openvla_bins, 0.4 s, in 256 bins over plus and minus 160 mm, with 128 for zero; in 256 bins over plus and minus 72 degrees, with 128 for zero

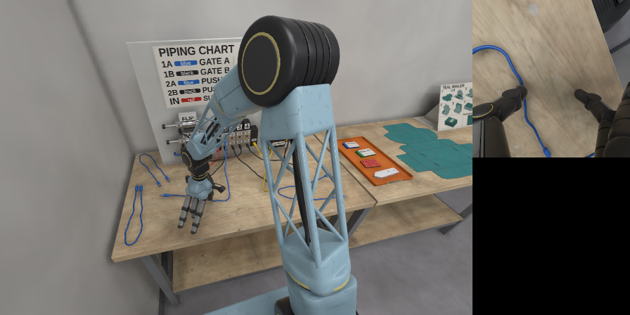R -140 208 866, -1 79 62, -38 57 -73, 84, tips 0 -55 176, 30 125 157, 0 53 178, -30 122 159. Base. Head -16 40. Camera 750, 0 -77 -64

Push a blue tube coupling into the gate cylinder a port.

124 106 112 128 128 128 123 128 134 127 128 128 128 128 122 126 128 127 129 128 128 128 128 128
